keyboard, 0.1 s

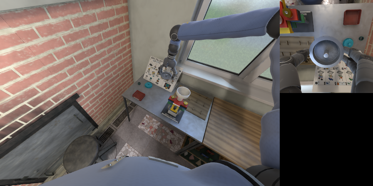R 245 582 700, 0 100 1, -76 -1 65, 99, tips 0 -62 177, 15 59 178, -15 59 178. Base. Head 2 50. Camera 1670, 0 77 64, 100 0 0

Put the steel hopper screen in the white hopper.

> d9 r10 s19 x15
